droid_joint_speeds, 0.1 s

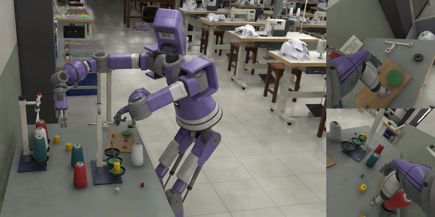R joints 110 41 -92 66 118 -59 -57, 611 -181 167, 1 -1 -100, 32 95 0, 88, tips 15 -4 124, 24 98 125, 6 98 125, -10 40 66. L joints 98 -1 -110 122 27 -80 85, 260 -170 83, 0 1 -100, -67 74 1, 78, tips 15 0 124, 23 -93 126, 6 -93 125, -10 -40 66. Torso joints 425. Base. Camera 1189 1596 985, -52 -77 -37, -84 53 6

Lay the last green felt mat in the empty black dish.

[0.00, 0.00, 0.00, 0.00, 0.00, 0.00, 0.00, 0.08, 0.000, 0.000, 0.000, 0.000, 0.000, 0.000, 0.000, 0.000, 0.000, 0.000, 0.000, 0.000, -0.01, 0.00, -0.01, -0.02, -0.01, 0.02, -0.01, 0.18, 0.000, 0.000, 0.000, 0.000, 0.000, 0.000, 0.000, 0.000, 0.000, 0.000, 0.000, 0.000, 0.000, 0.000, 0.000, 0.00]
